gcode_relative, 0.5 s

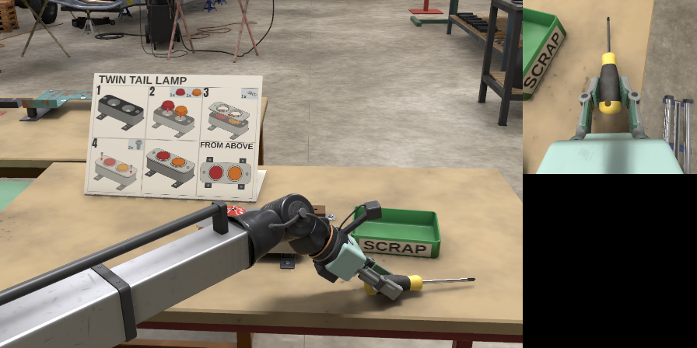R 692 -719 28, 20 -75 -62, -97 -25 -2, 32. Camera -182 -587 604, 92 9 -39, 9 -100 -2

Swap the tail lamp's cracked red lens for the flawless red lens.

G91 G1 X37.7 Y93.7 Z74.8 A24.3 B-27.6 C-36.9 S22.4
